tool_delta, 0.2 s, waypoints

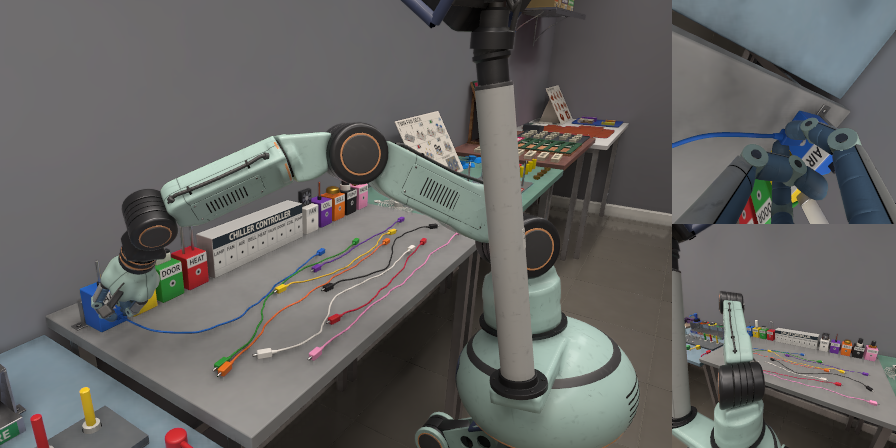R -401 476 812, -43 85 30, -70 -52 49, 19, tips 0 29 102, 12 3 144, -11 2 143. Base. Camera 1354, 0 34 94, 100 -1 0

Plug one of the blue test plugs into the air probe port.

R501502514499500500497t500500499i479498488m521500488 B500500500
